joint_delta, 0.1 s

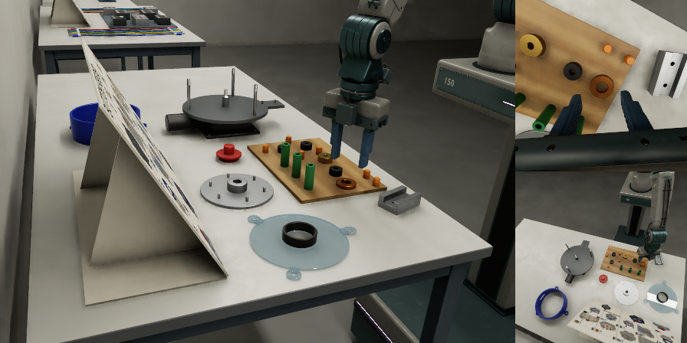R joints -12 51 6 94 -9 37 -7, 589 154 70, -1 -1 -100, -50 87 0, 50. Torso joints 611. Base. Camera 1082 886 431, -35 -84 -42, -93 36 4

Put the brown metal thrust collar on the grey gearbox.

R500512501498499483498500 B500500500
